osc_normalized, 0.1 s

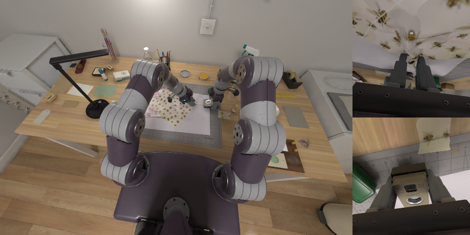R 505 -166 38, 0 -1 -100, -100 3 0, 56. L 508 -37 22, 9 -59 -80, 99 14 0, 21. Base. Camera 9 8 684, 49 6 -87, 13 -99 0

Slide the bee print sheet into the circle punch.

[0.002, -0.020, 0.017, 0.000, 0.000, 0.000, 0.02, 0.002, -0.002, 0.007, -0.006, -0.001, 0.001, 0.63, 0.000, 0.000, 0.000]
